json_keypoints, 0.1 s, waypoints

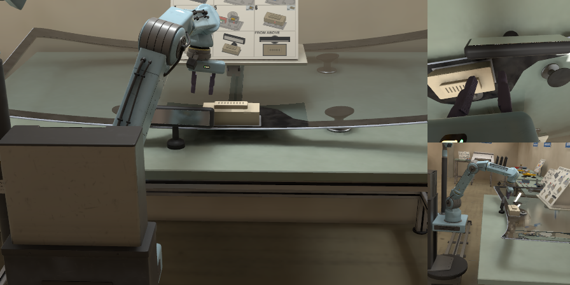R 529 -175 1018, -14 11 -98, -8 99 13, 39. Base. Camera -1383 -354 1632, 92 6 -38, 6 -100 -1
{"arm": {"points": [546.1, -188.8, 1136.0, 532.0, -204.4, 1014.2, 527.0, -145.9, 1021.7]}, "base": [0.0, 0.0, 0.000]}

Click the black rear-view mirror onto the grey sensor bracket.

{"arm": {"points": [548.6, -172.2, 1136.2, 527.2, -191.3, 1015.9, 511.0, -135.0, 1024.5]}, "base": [0.0, -0.4, 0.000]}
